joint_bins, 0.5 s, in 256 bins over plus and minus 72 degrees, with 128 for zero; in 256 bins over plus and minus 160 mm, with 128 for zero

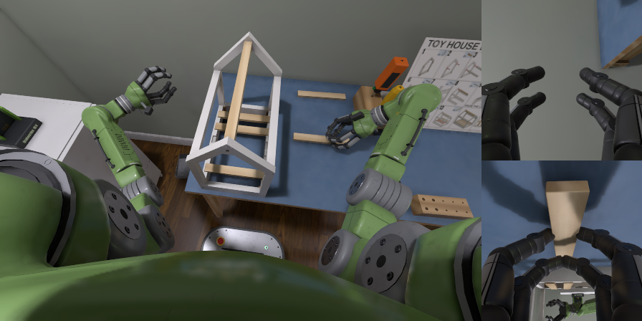R joints 26 7 64 31 97 -152 -131, 529 -277 38, 0 56 -83, -100 0 0, 23, tips 18 -15 145, 18 24 146, -18 5 141, -18 -4 141. L joints 42 6 33 62 118 -99 -49, 615 340 151, 76 -65 0, 0 0 -100, 40, tips 18 28 146, 18 -28 146, -18 -28 147, -18 28 147. Torso joints 579. Base. Camera 95 8 645, 43 6 -90, 13 -99 0

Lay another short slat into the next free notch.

128 127 141 115 127 129 127 18 128 116 138 128 144 143 128 143 142 128 113 142 128 131 121 133 128 128 129 81 128 128 128 128 128 128 128 128 128 128 128 128 130 128 128 128
